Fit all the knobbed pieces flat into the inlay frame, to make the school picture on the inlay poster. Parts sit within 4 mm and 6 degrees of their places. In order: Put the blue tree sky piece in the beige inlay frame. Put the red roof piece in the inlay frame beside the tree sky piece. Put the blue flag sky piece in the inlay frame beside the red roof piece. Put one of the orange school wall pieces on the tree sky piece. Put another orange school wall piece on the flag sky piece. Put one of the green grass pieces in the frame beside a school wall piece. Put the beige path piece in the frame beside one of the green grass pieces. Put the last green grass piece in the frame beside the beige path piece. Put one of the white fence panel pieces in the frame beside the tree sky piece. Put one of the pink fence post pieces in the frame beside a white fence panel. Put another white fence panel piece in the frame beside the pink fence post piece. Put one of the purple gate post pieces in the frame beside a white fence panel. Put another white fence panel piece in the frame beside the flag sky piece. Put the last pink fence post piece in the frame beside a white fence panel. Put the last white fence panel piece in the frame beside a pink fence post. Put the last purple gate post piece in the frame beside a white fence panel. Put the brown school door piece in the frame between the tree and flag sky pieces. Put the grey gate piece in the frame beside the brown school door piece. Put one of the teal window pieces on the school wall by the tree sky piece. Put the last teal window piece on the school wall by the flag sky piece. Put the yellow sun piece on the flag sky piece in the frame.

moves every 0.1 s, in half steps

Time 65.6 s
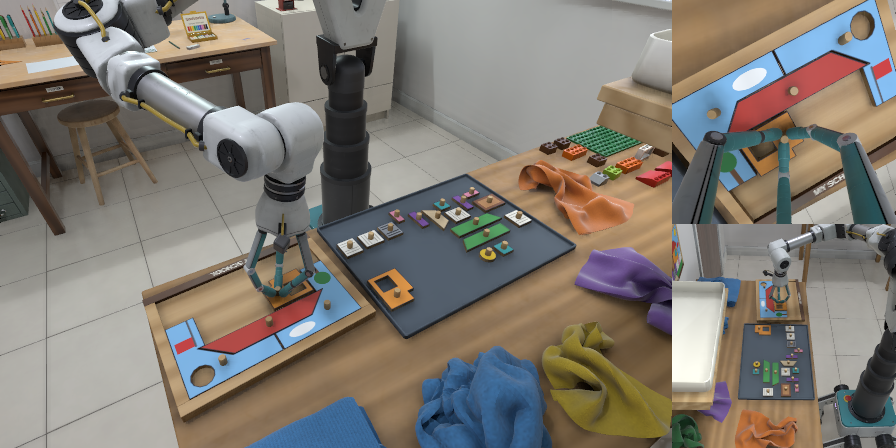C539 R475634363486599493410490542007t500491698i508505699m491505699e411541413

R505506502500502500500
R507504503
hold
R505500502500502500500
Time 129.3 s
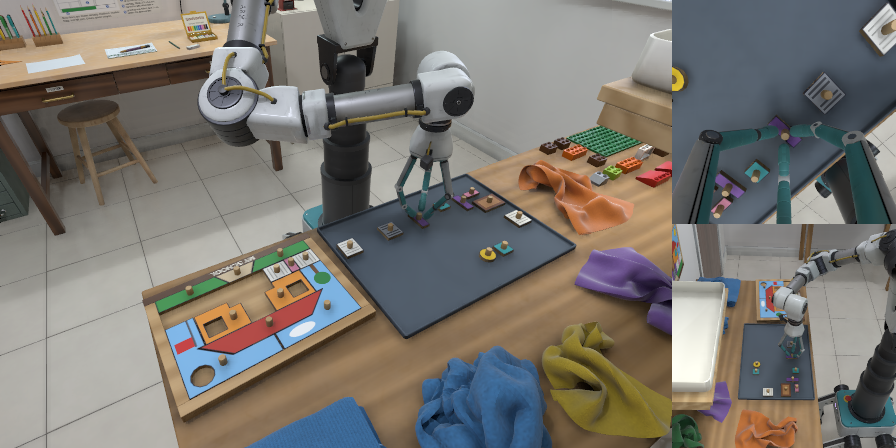C539 R547635420500600500431500573017t500486699i513508699m487507699e459568406

R501518503t500504500i497498500m503498500
Rt500504500i497498500m503498500
Rt500504500m503498500
Ri497498500m503498500
Rt500504498i494497498m506497498
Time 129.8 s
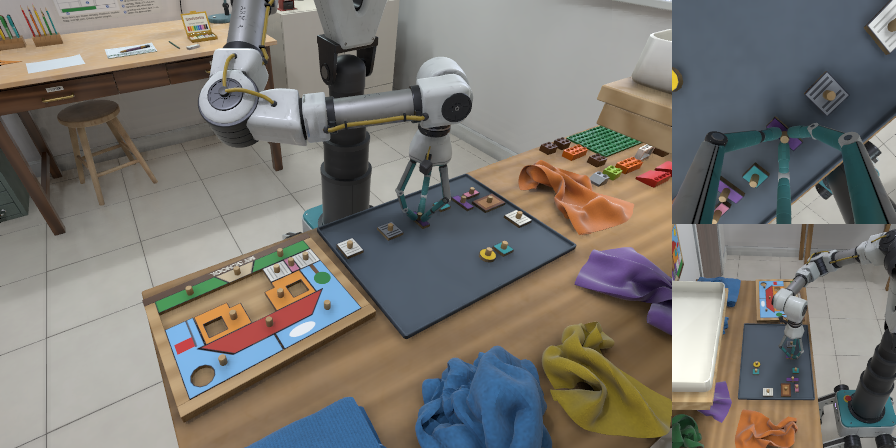C539 R547637420500600500431500573010t500490700i510506699m490506699e459569407

R499488502t500509496i487493495m513493495
R499478502t500514494i482490491m518490491
R497460501t500513495i483490492
R494448499
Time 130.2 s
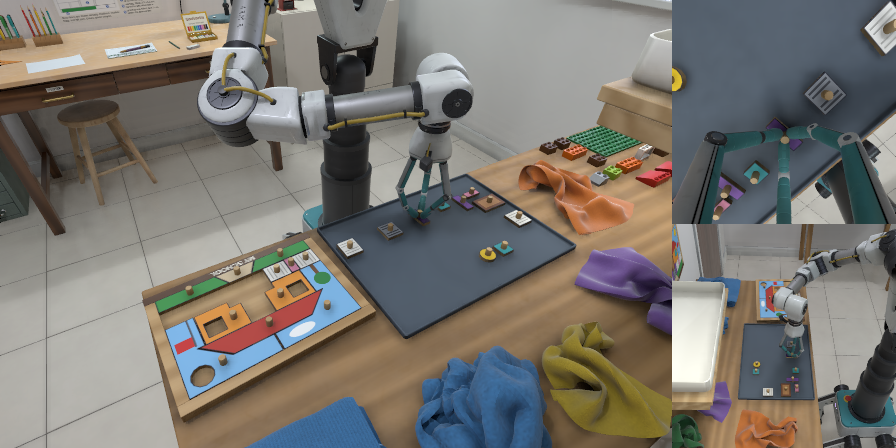C539 R546634420500600500431500573007t500492698i509505698m491505699e459568406

R475444487
R451450473
R420464454
R394478438500498500500
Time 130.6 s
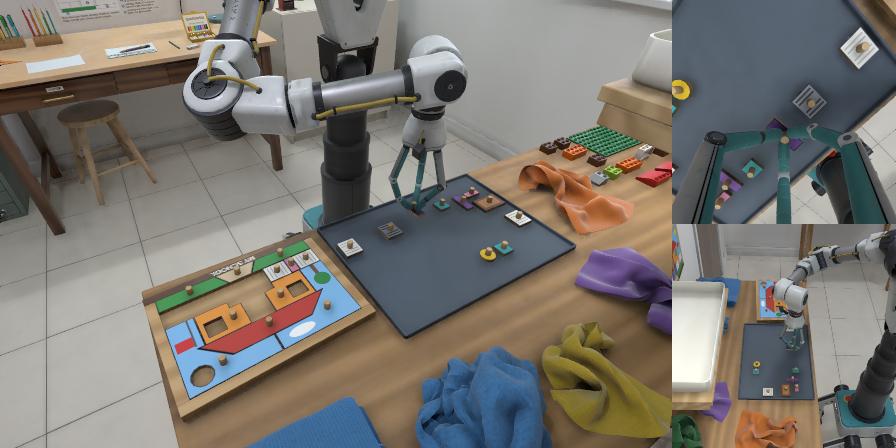C539 R540627416500600500431500573007t500492698i509505698m491505699e453564404

R379490429
R369494425
R368496424499498502500
R368496424499498502500
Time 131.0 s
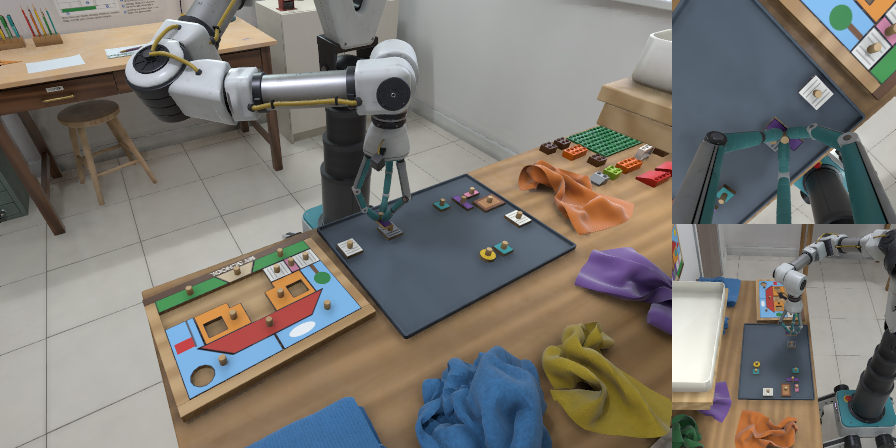C539 R521626404500600500431500572007t500492698i509505698m491505698e432555406

R368498424
R368498424500498500500
R367496421500498500500
R367496421
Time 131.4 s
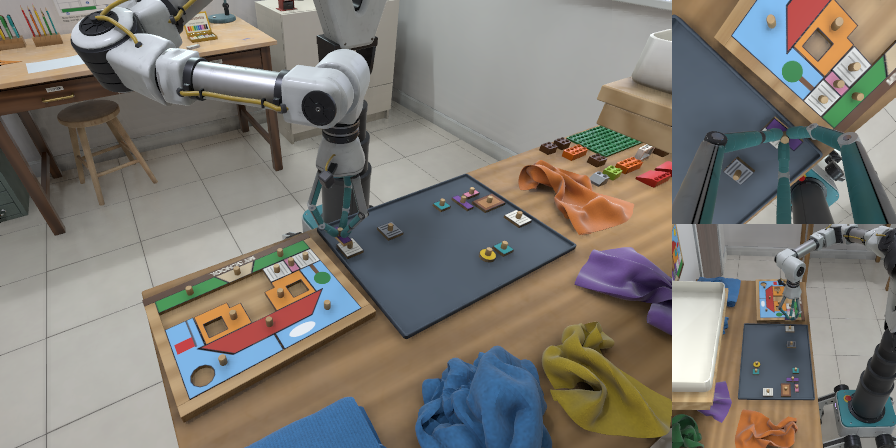C539 R500626392500600500430500571007t500492698i509505698m491505698e414544411

R368496422500498500500t500511496i482491492
R368496422
R373498427497498501500
R381502433497498501500
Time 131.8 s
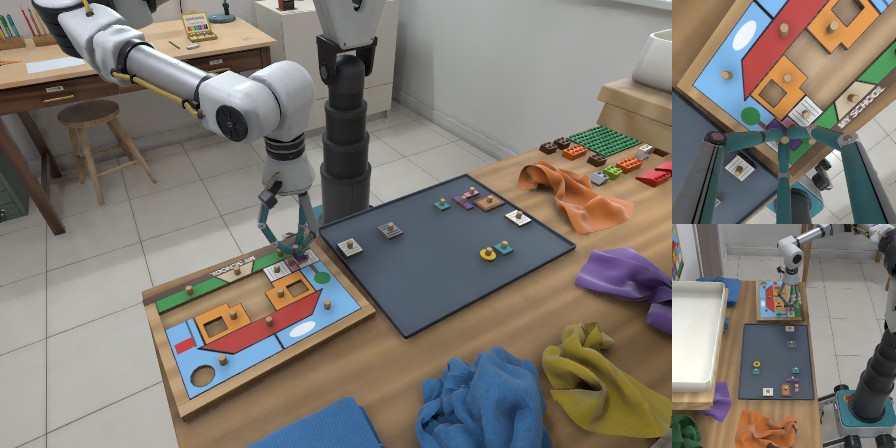C539 R479626380500600501429500570007t500492698i509505698m491505698e402534418

R408512447
R435524464
R465528480500498500500
R484528493
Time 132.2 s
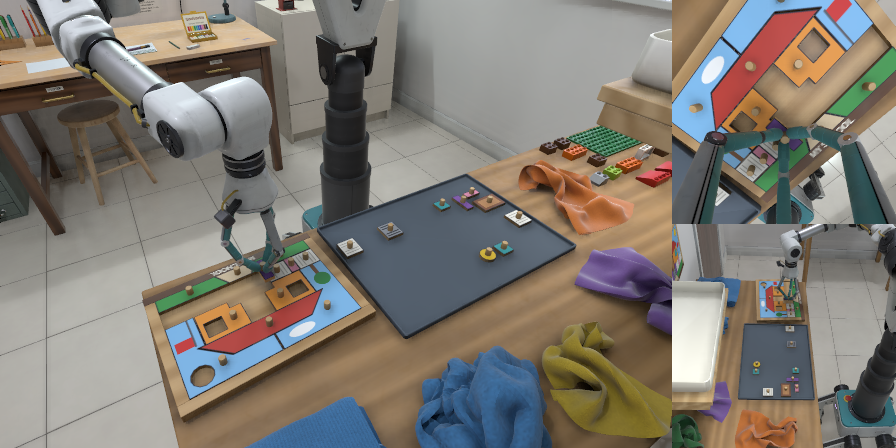C539 R467629372500600500428500570007t500492698i509505698m491505698e398529421

R494518499
R499510502
hold
Ri482492492m518491492
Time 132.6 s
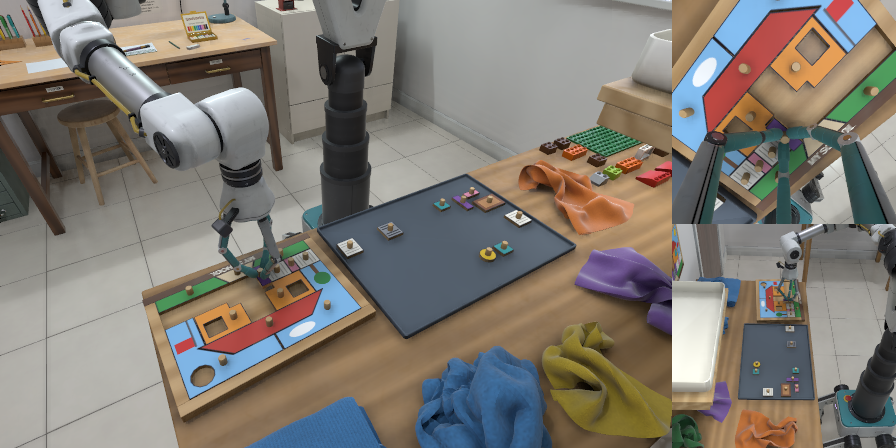C539 R466632372500600500428500569007t500492698i509505698m491505698e398530421

hold
hold
R501498503
R501502503501500503500
R501504503502498505500
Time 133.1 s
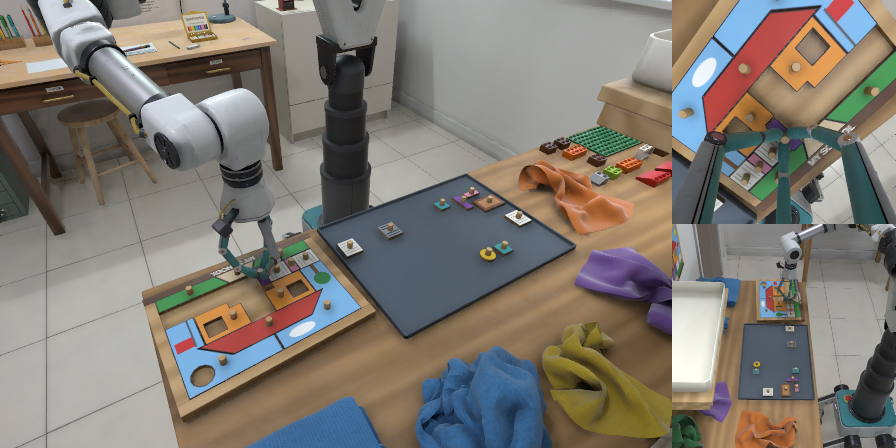C539 R466632372500600500428499569007t500492698i509505698m491505699e398530421

R502508501
R504508502
R501508503
R503508503500502500500
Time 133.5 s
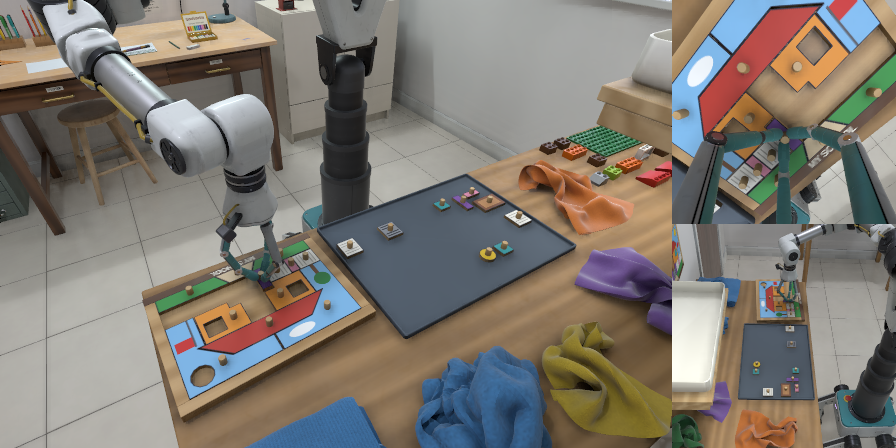C539 R466634372498600501427497569007t500492698i509505698m491505699e399532420

R502508505
R505508504500504500500
hold
hold
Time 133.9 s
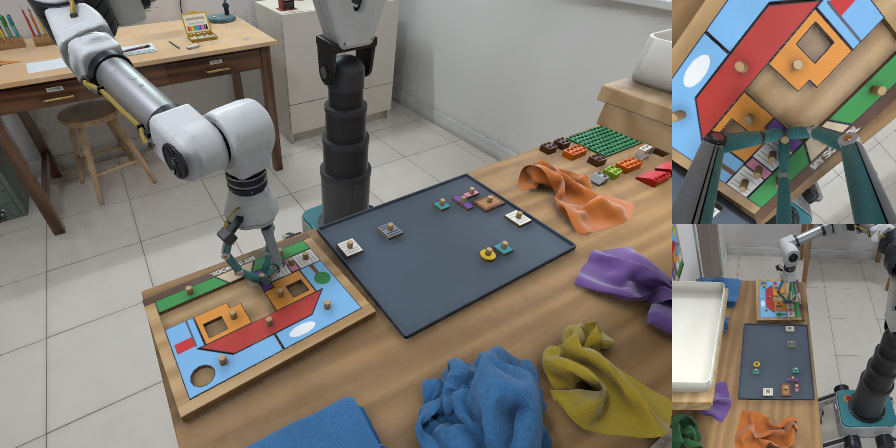C539 R467635372498600501429497570007t500492698i509505698m491505699e400533420

hold
hold
R501496503t500505498i491495496m510496496
Rt500499500i500500501m500500501
R501494503i501500500m499500500
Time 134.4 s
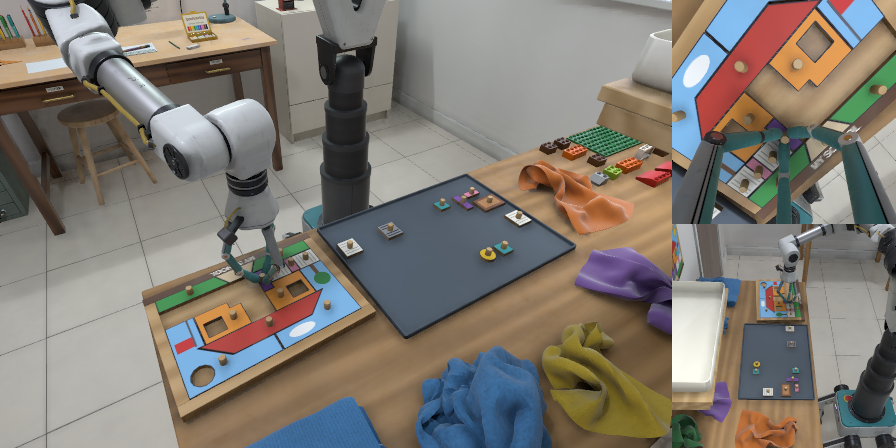C539 R467635372498600501429497570009t500490698i510506699m490506699e400533420

R501492503t500499500i501501500m499501500
R501482503t500498500i501501499m498501499
R505468504t500497500i502501500
R518456508i502502500m498501500
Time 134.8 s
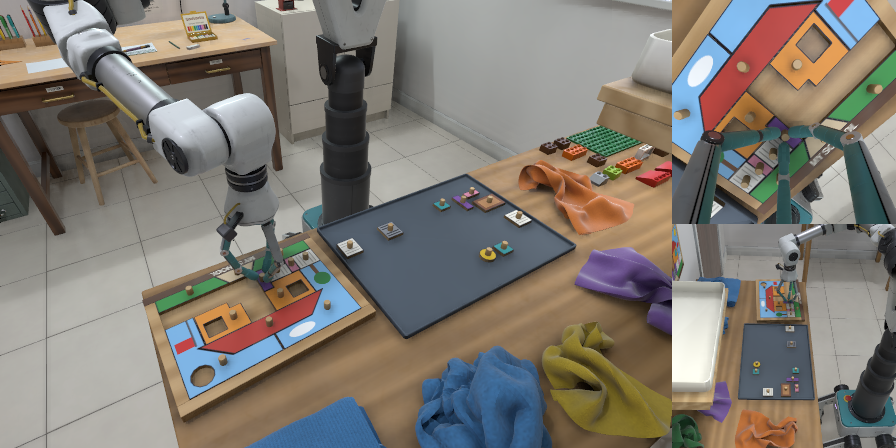C539 R467632372498600501429497570014t500487698i512507699m488507698e399532420

R537452515t500497500i502501500m498501500
R569462527t500497501i502501501m498501501
R599476539t500497501m498501501
R622488545t500498501i502501501
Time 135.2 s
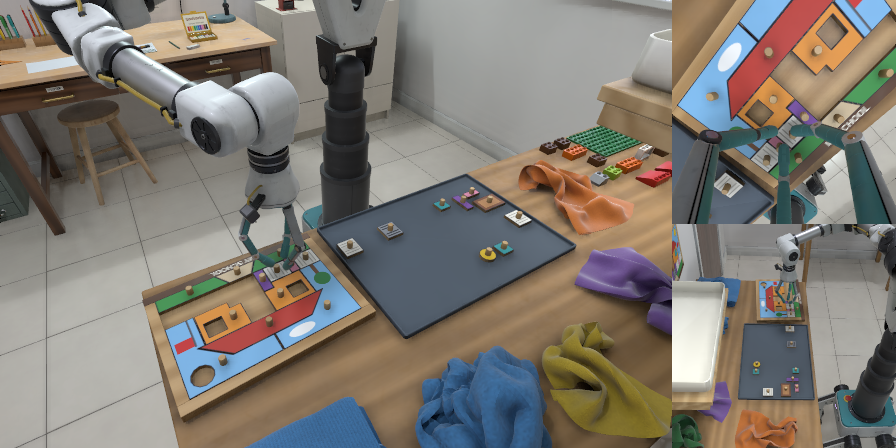C539 R478627376498600501429498570020t500484699i514508700m486508699e402534418

R635494551e570560457
R641496553498500499500t500499500
R642498554
R642498554
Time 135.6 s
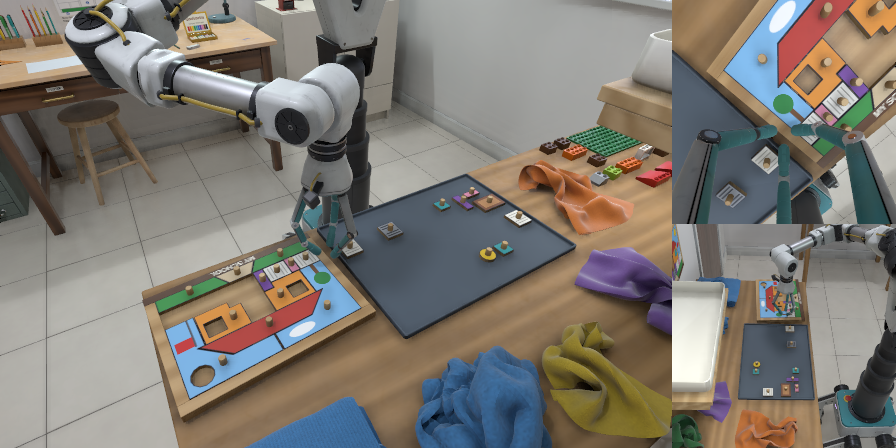C539 R499627384498600501429498570021t500483699i515509700m486508700e415544411

R642496554
R641496553
R641496553
R641496553499500497500
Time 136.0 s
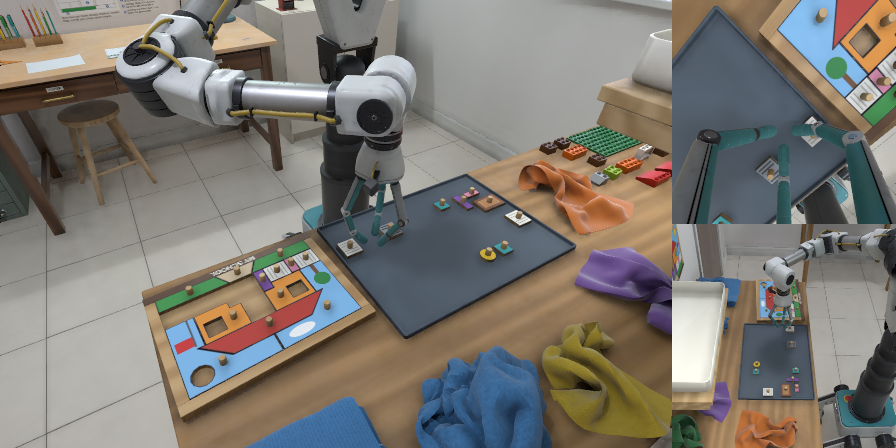C539 R521627392498600501429498570021t500483699i515509700m486508700e432554405

R642498554
R642498554
R642498554
R641496551
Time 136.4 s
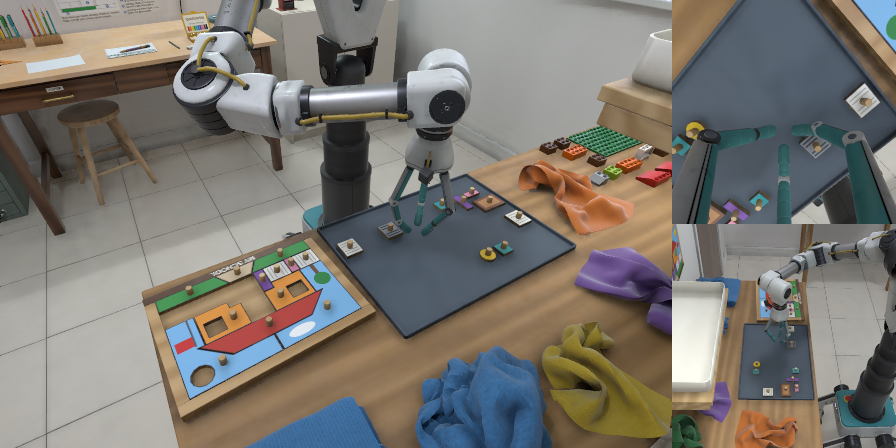C539 R543627400499600501429499570021t500483699i515509700m486508700e453561402

R641496553
R641496553
R642498554
R642498554
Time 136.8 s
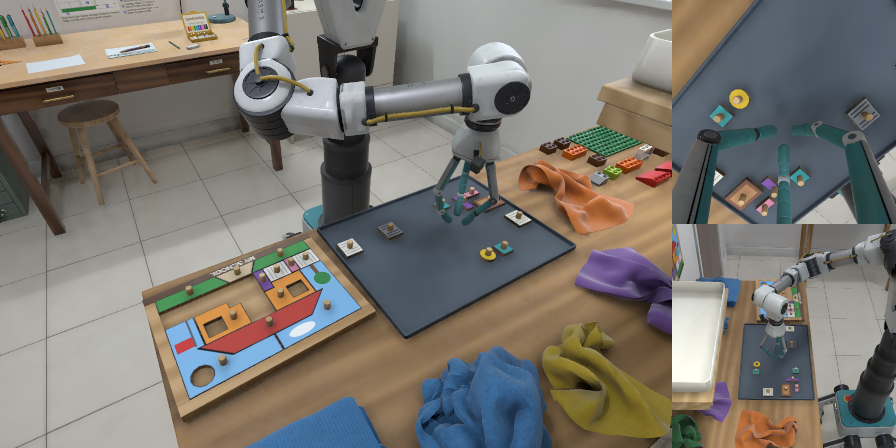C539 R565627407499600501429498570021t500483699i515509700m486508700e475564403

R642496554
R640498555
R639500552
R632510552497500497500
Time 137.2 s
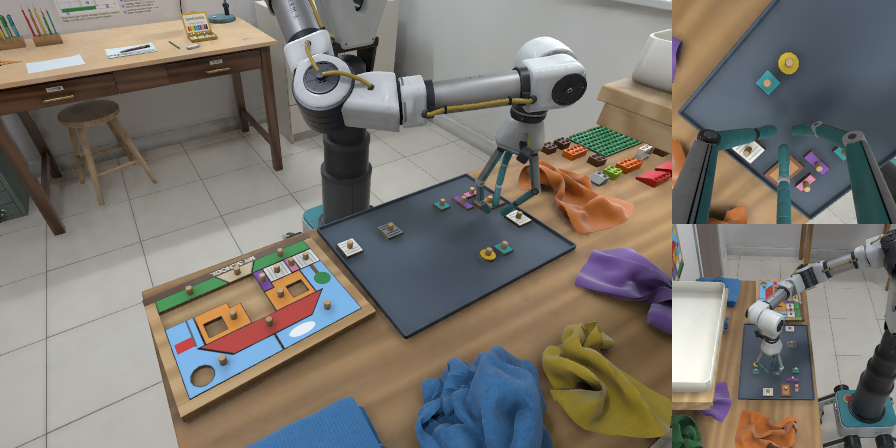C539 R587628416499600501429498570021t500483699i515509700m486508700e497563407

R620520546
R589528536
R559528525
hold
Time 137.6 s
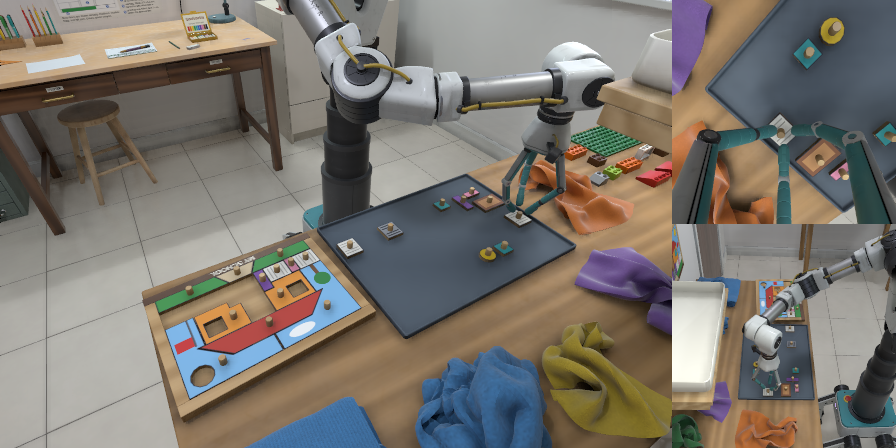C539 R601632421499600500429499570021t500483699i515509700m486508700e512562414

R513510506
hold
hold
hold
hold
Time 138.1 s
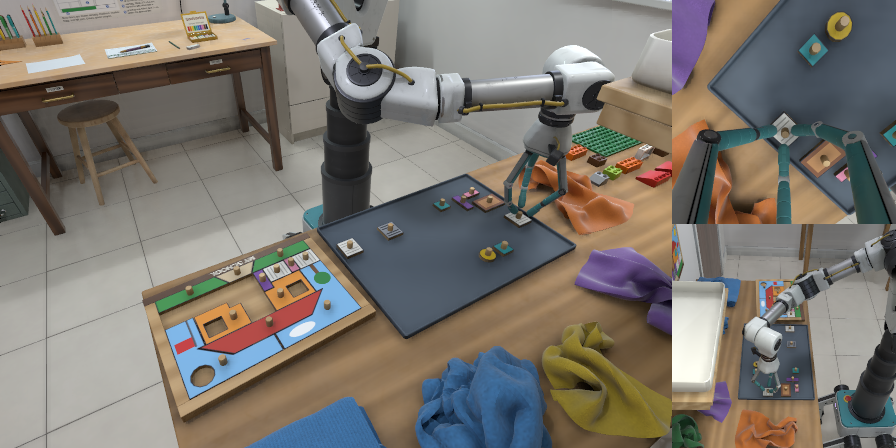C539 R602633421500600500429500570021t500483699i515509700m486508700e513562415

R500512504t500502500i497498500m503499500
R500524504t500505500i495497500m504498500
R500528504m504497500
R501520503t500505500i495497500m504497500
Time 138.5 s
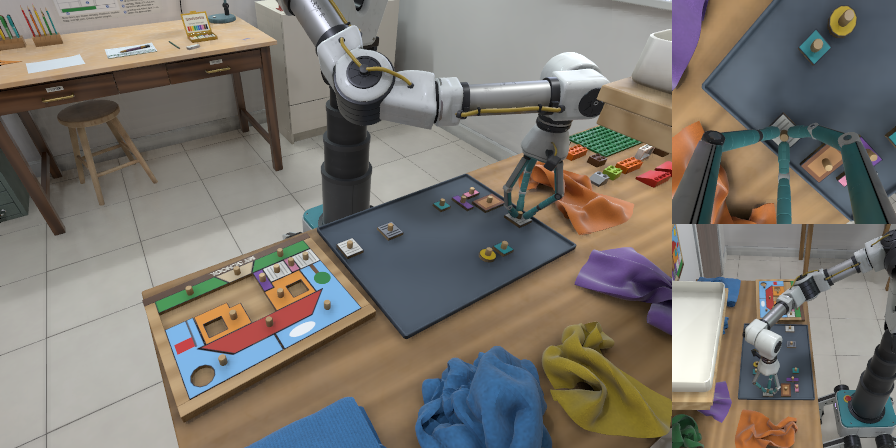C539 R602636421500600500429500570012t500488699i510506700m489506700e513563415

Rt500501500i497498499m502499499
Rt500506498i491495497m508496497
Rt500511495i485491493m515492493
R499496502t500514494i481489491m519489492
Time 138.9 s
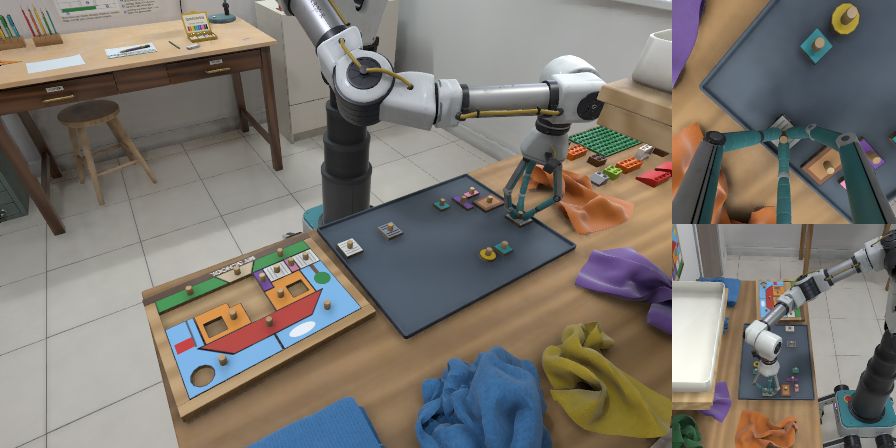C539 R602637421500600500429500570007t500490698i508505699m491505699e513564416

R499488502
R499476502
R500460500500498500500t500512496i482490492
R494448499500496500500
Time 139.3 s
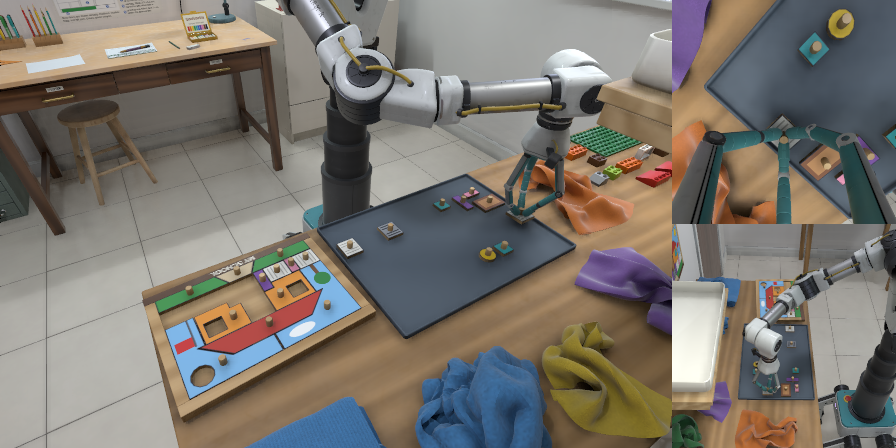C539 R602633421500600500429500570007t500490698i508505699m491505699e513563415

R473446492500488500500e478488477
R447450482500480500500e451492467
R415464465500472500500e421498457
R390478456500466500500e395500452
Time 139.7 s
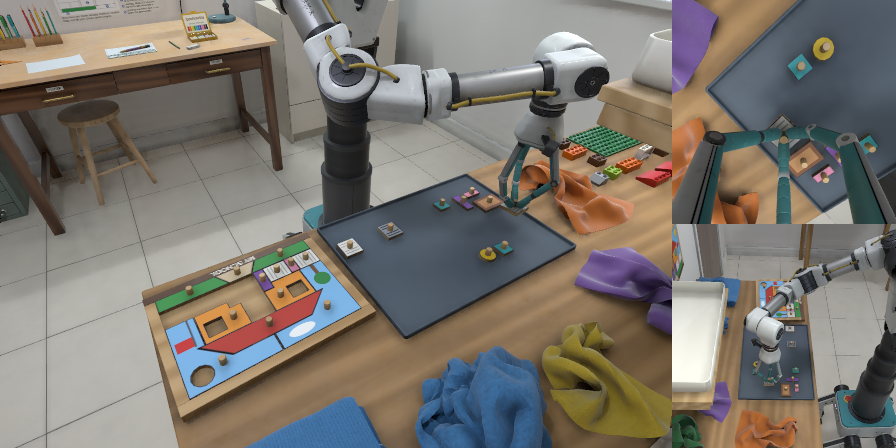C539 R594626417501600500421501562007t500490698i508505699m491505699e507561410

R373490451501464503500
R365496449501464503500
R361496448501464503500
R361498448500464500500
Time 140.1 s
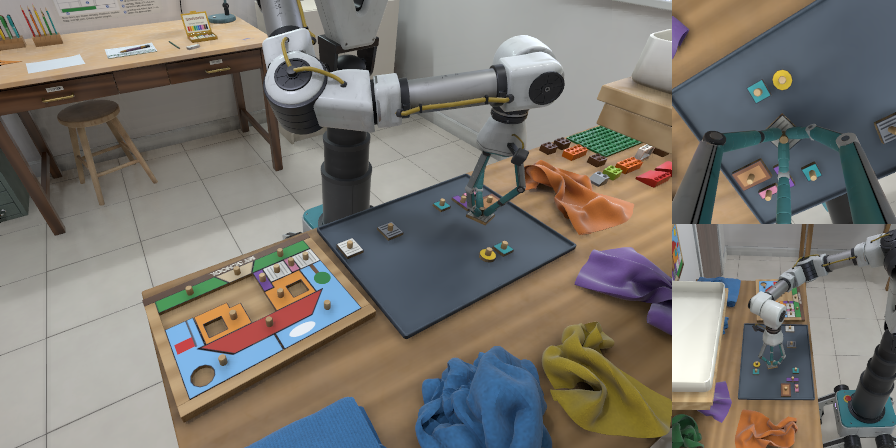C539 R573626409500600500411500545007t500490698i508505699m491505699e487561403

R361498448500464500500
R361498448502464501500
R361496448501464503500
R362496446501464503500
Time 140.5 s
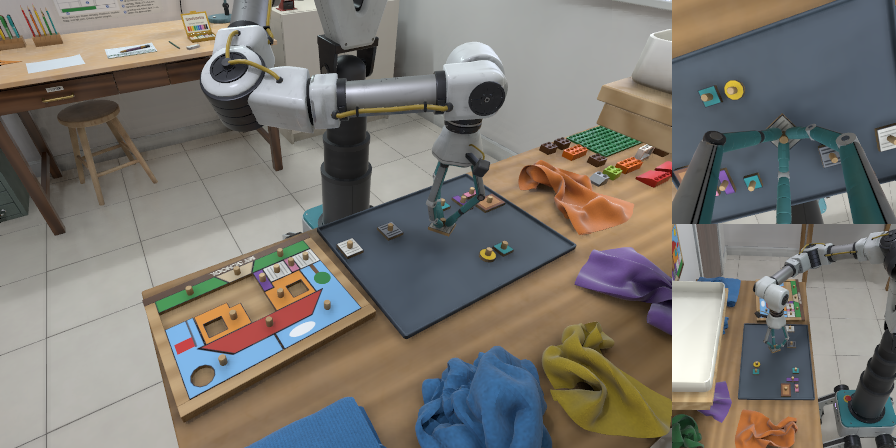C539 R551626400501600500404501527007t500490698i508505699m491505699e464558399

R361498448499464502500
R361498448500464500500
R361498448500464500500
R362496446502464501500
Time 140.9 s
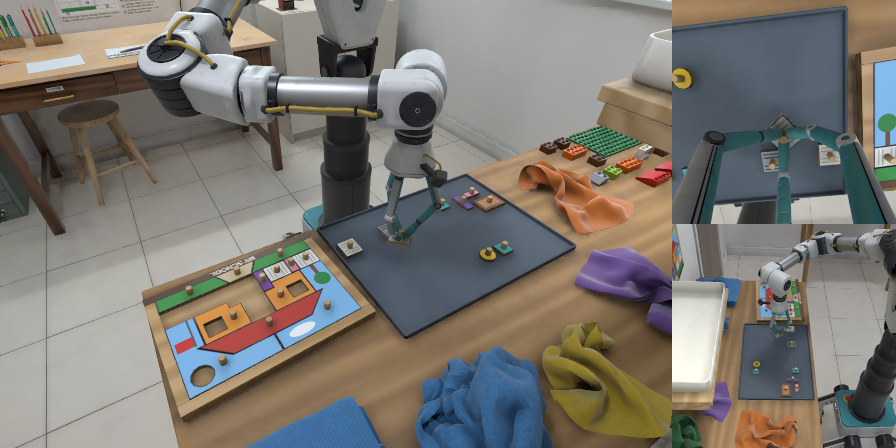C539 R529626391501600500400501508007t500490698i508505699m491505699e443552400

R362496446501464503500
R362498446499464502500
R361498448499464502500
R361496448500464500500
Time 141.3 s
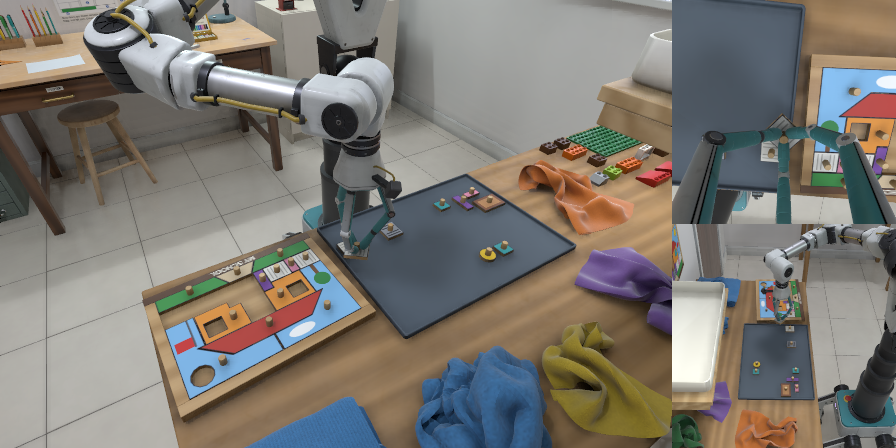C539 R508626382500600500401500488007t500490698i508505699m491505699e424544404

R361496448500464500500
R362496446500464500500i482491492m518489492
R362496446500464500500
R362496446500464500500
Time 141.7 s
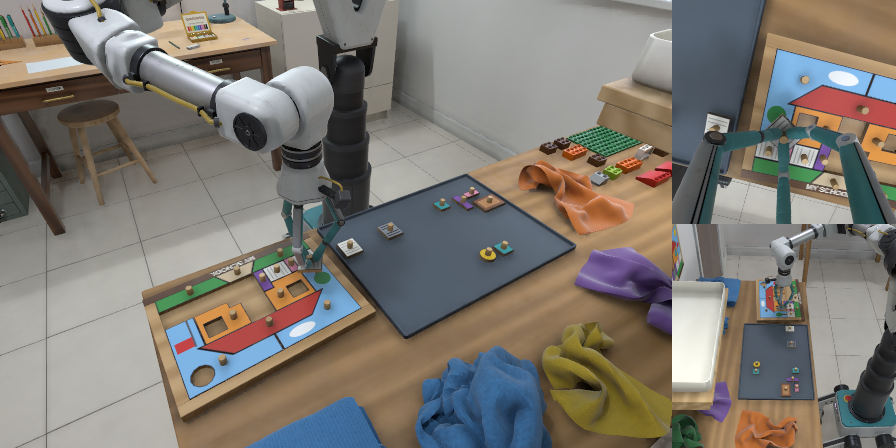C539 R486626374500600500405500469007t500490698i508505699m491505699e410536412

R361496448500464500500
R362496446497464501500
R361496448497464501500
R362496446497464501500
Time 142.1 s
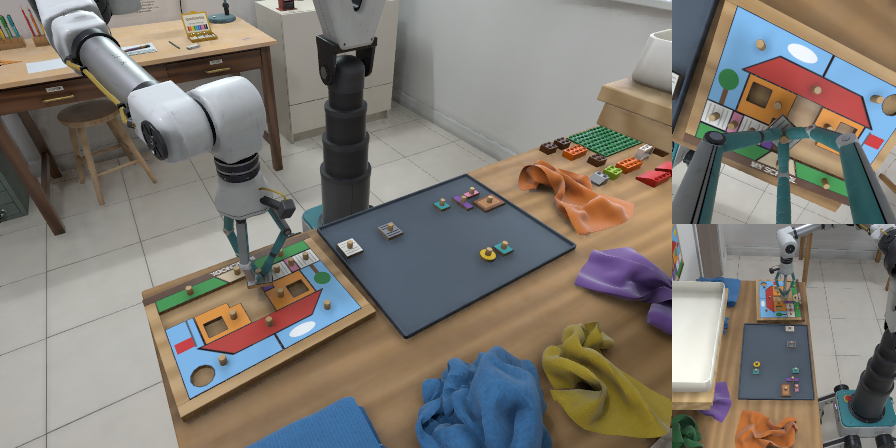C539 R464626365500600500413500451007t500490698i508505699m491505699e400528419

R359496447500462500500
R362496446500462500500
R368498448500464500500
R378502453499464502500
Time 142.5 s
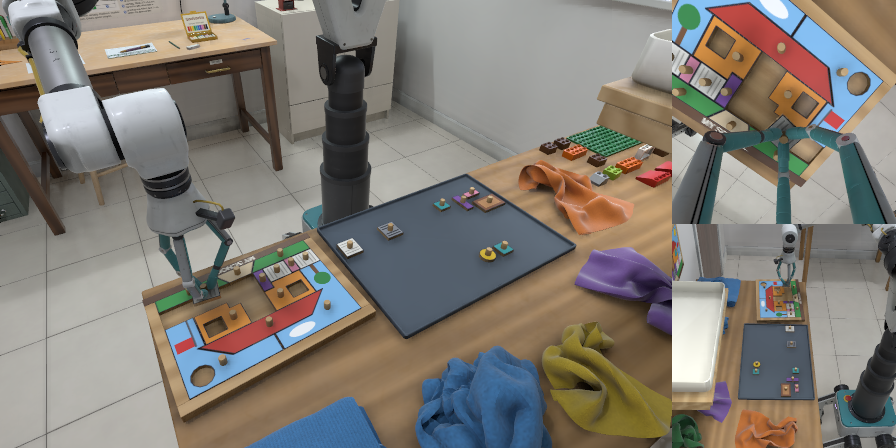C539 R443626356500600500424501435007t500490698i508505699m491505699e394522424

R405512463497470501500
R434524476497476501500
R466528489497484501500
R484528497
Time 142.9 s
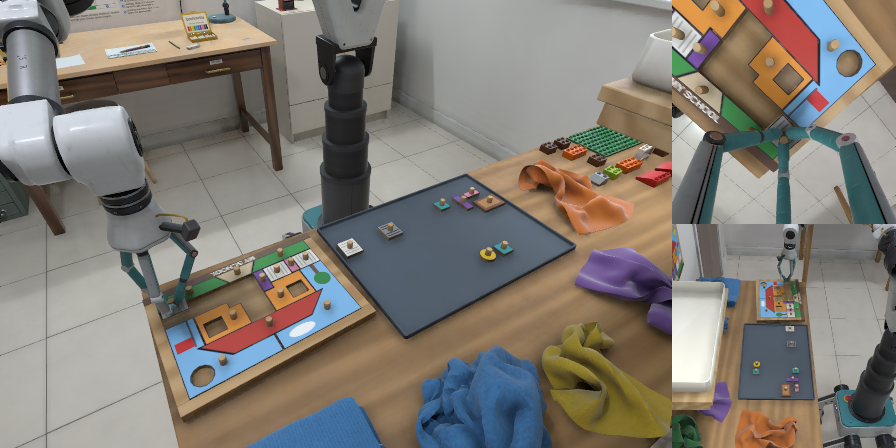C539 R432630352500600500433500426007t500490698i508505699m491505699e393521425

R496520500
hold
R501502503500500500500
hold
R501496503
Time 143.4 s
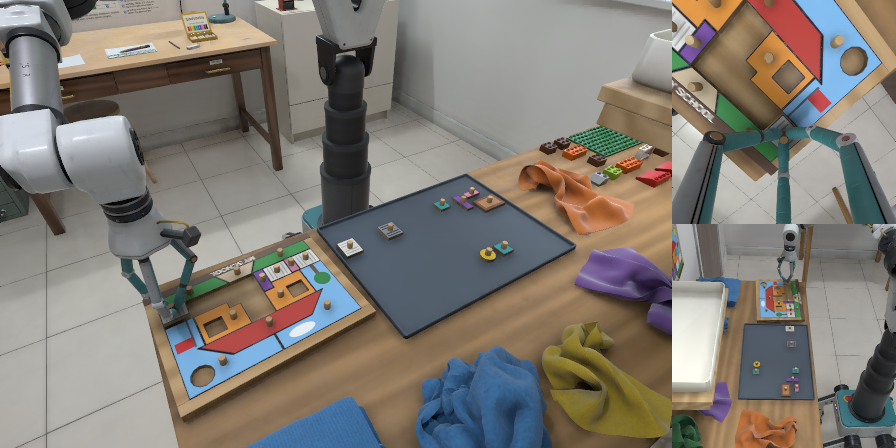C539 R432632352500600500434500425007t500490698i508505699m491505699e394522425

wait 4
R503494503
hold
hold
R501496503
hold
hold
R501500503499498502500
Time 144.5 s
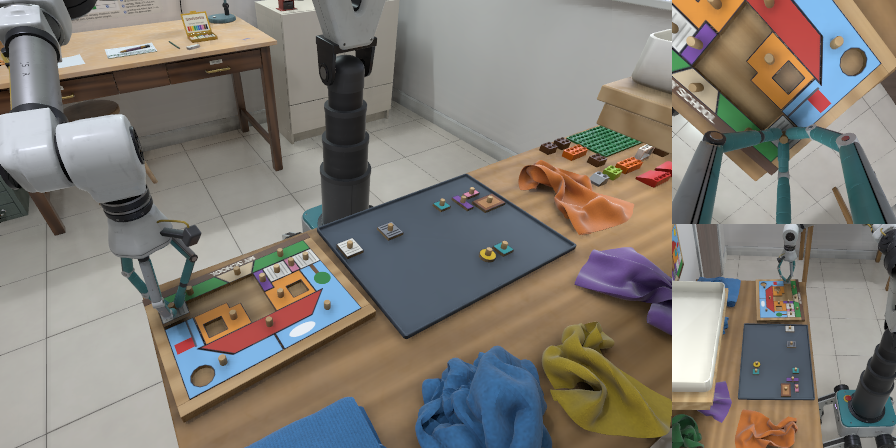C539 R432631352500600500434500425007t500490698i508505699m491505699e393522425

R500502504497496503500
R502506505496496505500m519490492
R500508504
R503508503
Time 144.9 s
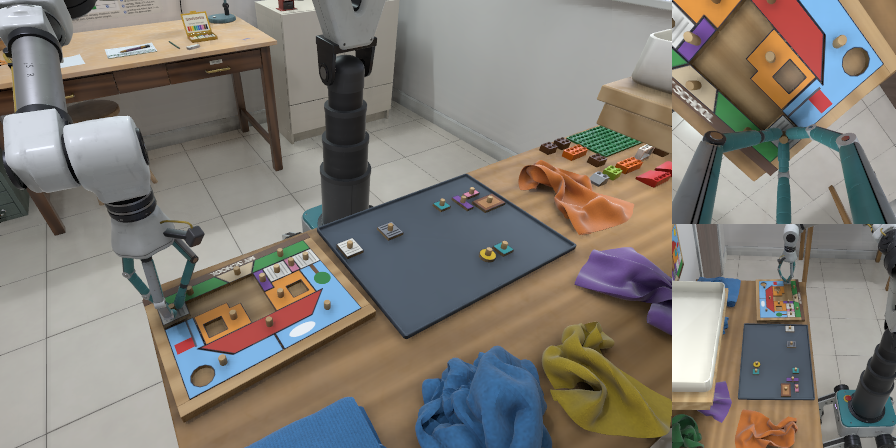C539 R432633352498600498435497424007t500490698i508505699m491505699e393522425

R501510503
R501508503
R498508504
R499506502
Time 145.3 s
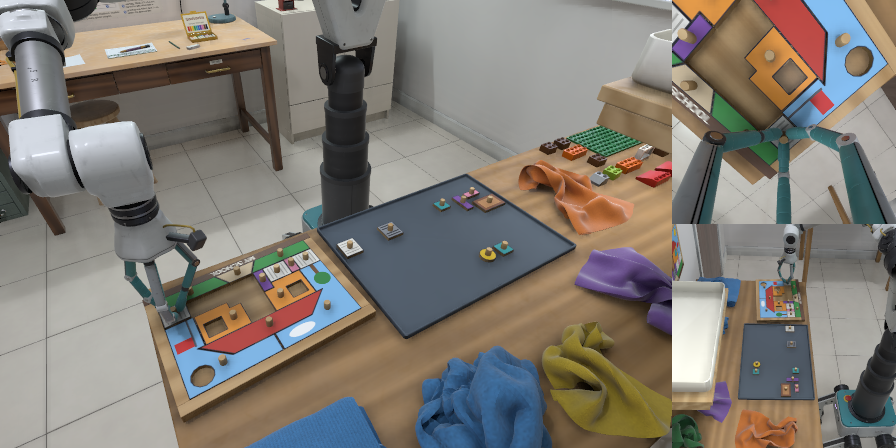C539 R432634352498600498435497424007t500490698i508505699m491505699e394523424

hold
Rt499511496
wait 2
Rt500506498i490495496m510495496
R501494503t500501500i500500501m500500501
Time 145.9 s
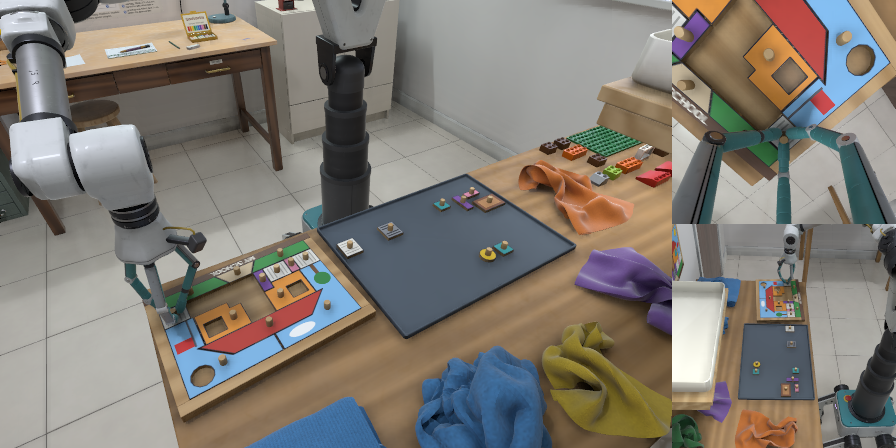C539 R432635352498600498435497424007t500490698i508505699m491505699e394523424

Rt500499500i501500500m499500500
R501490503t500498500i501501500m499501500
R501482503i501501499m499501499
R502468505t500498500i502501500m498501500
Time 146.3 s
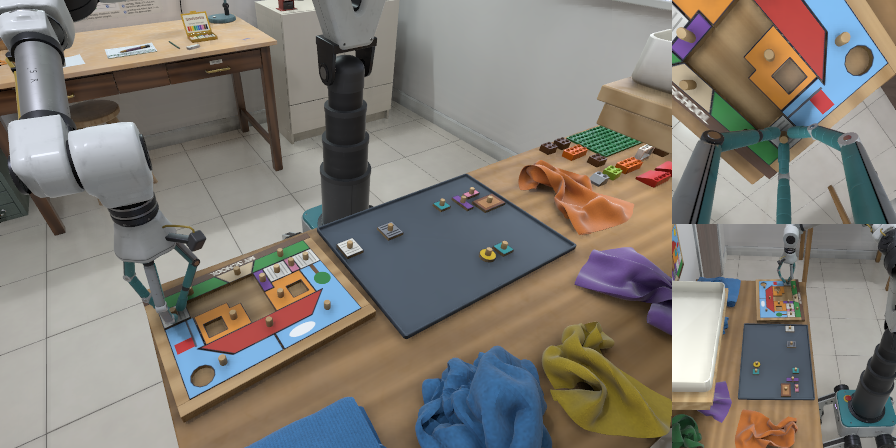C539 R432634352498600498435497424012t500488698i510506699m489506699e394523424

R514456513500502500500t500497500i503501500m498501500
R533452524500504500500i504502500m497502500
R563462540500506500500t500498501
R591476557500508500500t500498501
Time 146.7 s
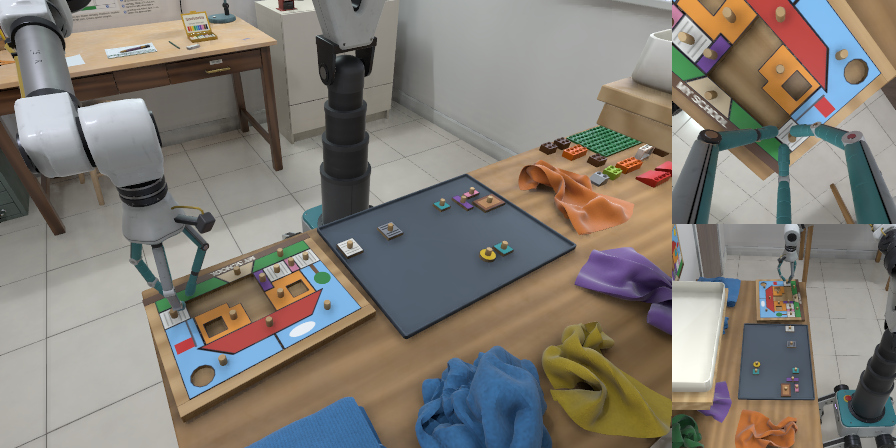C539 R438628355498600498433497425019t500484699i514508699m486508699e393520425

R610486568501508498500i501501500
R620492575501508498500t500499500
R624496579501508498500t500499500m499500500
R626498580501508498500
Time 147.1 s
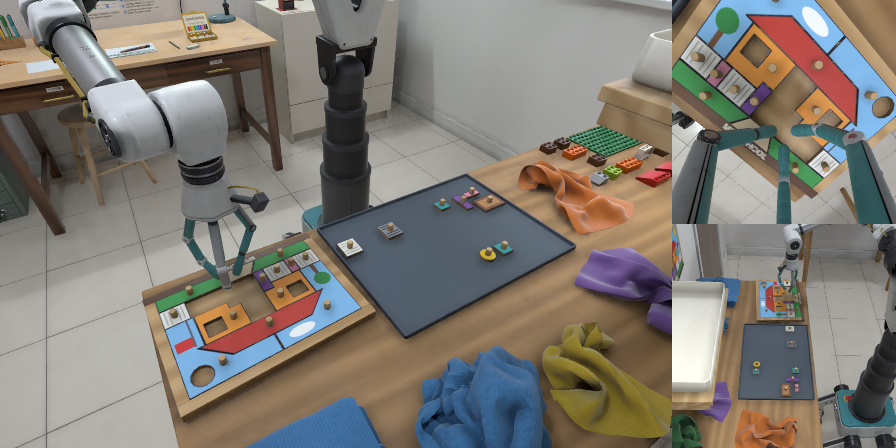C539 R456627366498600498430497428021t500483699i515509699m485508699e394522424

R625498582502508501500
R628496581500508500500e538538465
R628496581500508500500
R626496580501508498500
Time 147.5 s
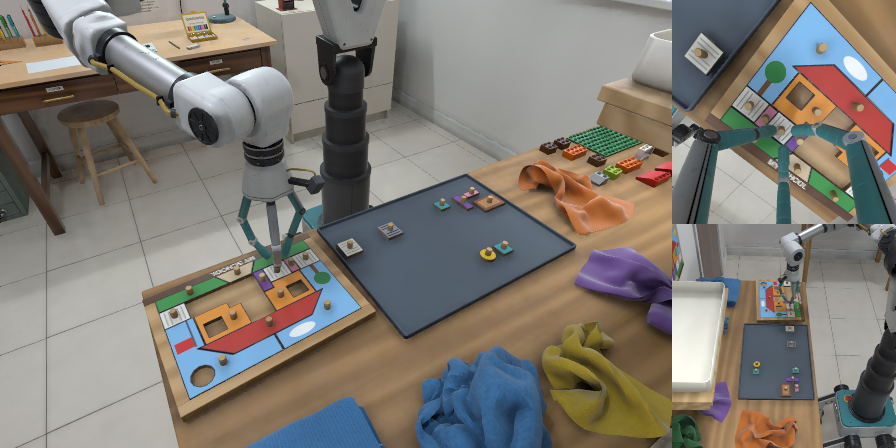C539 R476627379498600498427497432022t500483699i515509699m485508699e399528419

R626498580501508498500
R626498580501508498500
R628498581501508498500
R626496580500508500500
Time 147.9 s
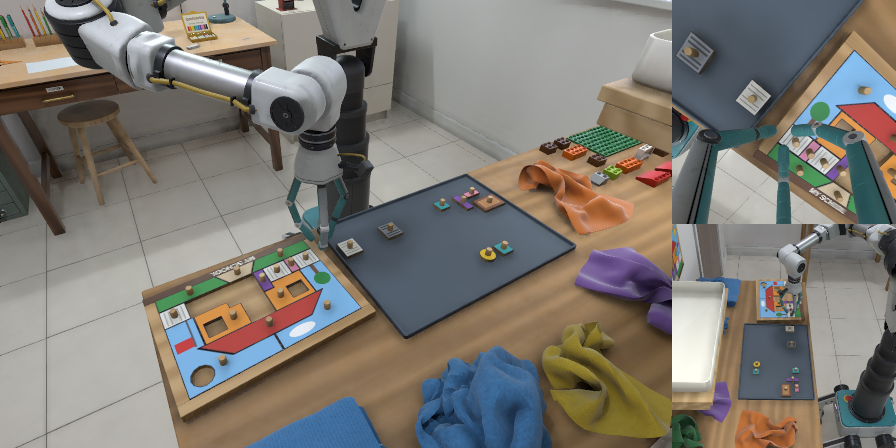C539 R495627391499600499424498435022t500483699i515509699m485508699e409537412

R626496580500510500500
R626496580500510500500
R626498580500508500500
R626496580501508498500
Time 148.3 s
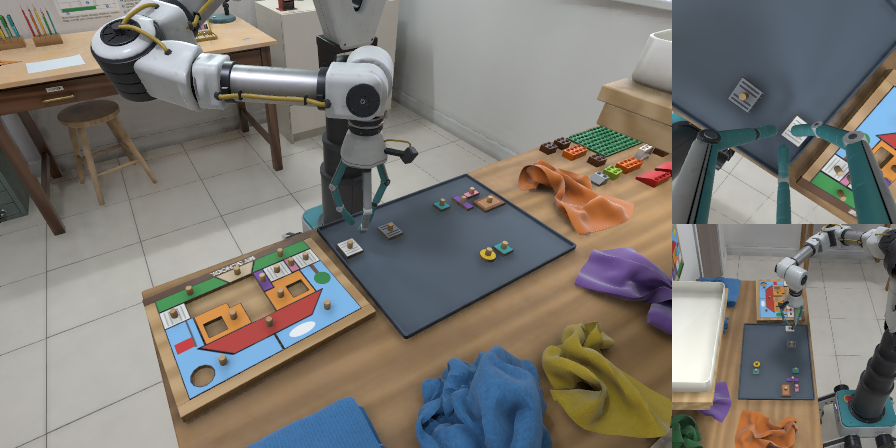C539 R515627403499600499421498439022t500483699i515509699m485508699e425548405

R627496582501508498500
R625498582501508498500
R625498582500508500500
R626498580500508500500
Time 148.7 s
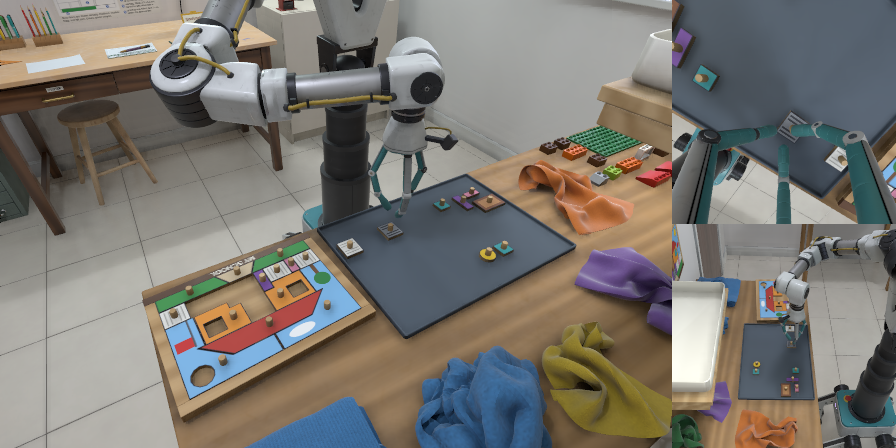C539 R535627415499600499418499442022t500483699i515509699m485508699e445557402

R626496580500508500500
R626498580500508500500
R626496580501508498500
R625498582499508497500
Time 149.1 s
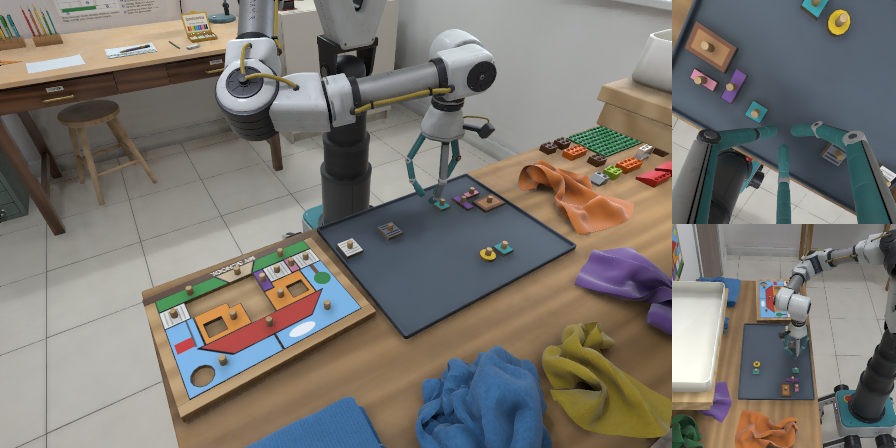C539 R554627427499600500416499446022t500483699i515509699m485508699e468563402

R626498580499508497500
R626500580499508497500
R620510575500510500500
R607520569500508500500
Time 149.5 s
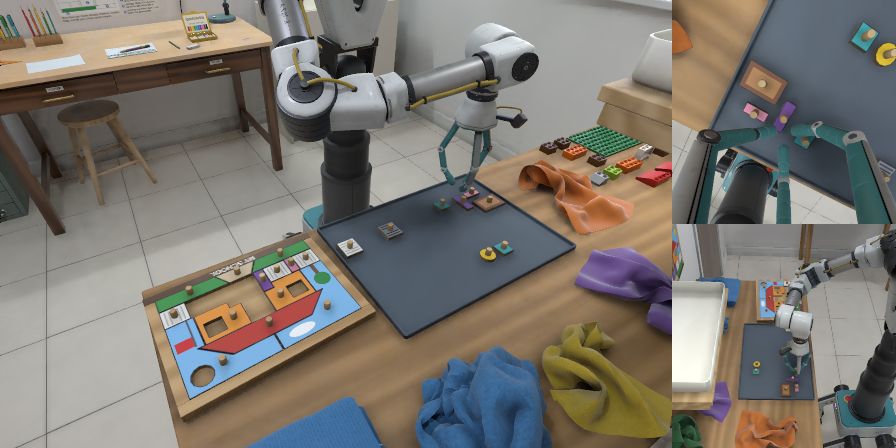C539 R574628439499600500413499450022t500483699i515509699m485508699e490567407

R579528554501506498500
R551528537499504497500
R526520521
R511510509
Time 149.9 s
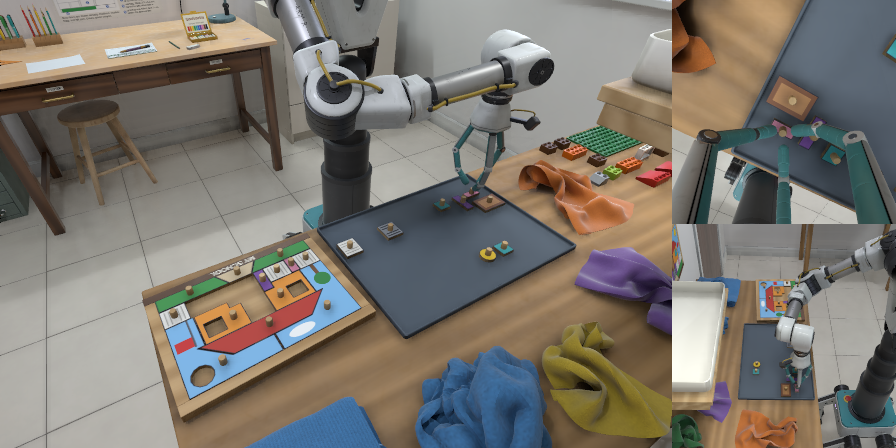C539 R582632445499600500412499452022t500483699i515509699m485508699e500569412

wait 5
R501500503
hold
hold
R501514503t500505500i496498500m504498500
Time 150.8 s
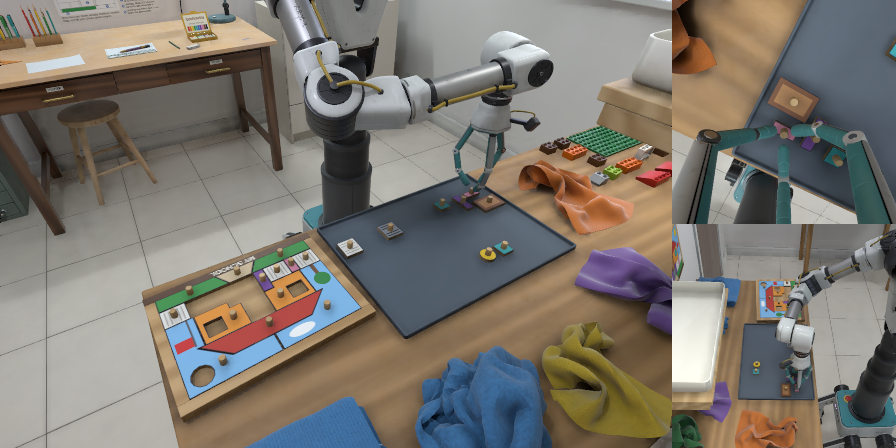C539 R582633445500600500412500452022t500483699i515509699m485508699e500569412

R501526503
R499528502t500505500i496498500
R499520502500502500500t500504500i496497500m504498500
hold
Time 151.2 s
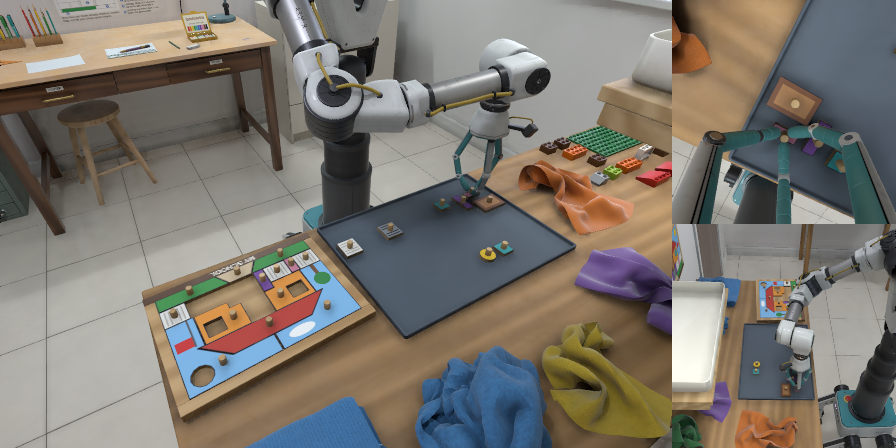C539 R582636445500600500412500452011t500489699i510506699m489506699e499570413

Rt500502499i498498499
R501500503500500500500t500507497i491495496m509495496
R501498503t500512495i484491493m516491493
R501488503t500514495i482490492m518490492
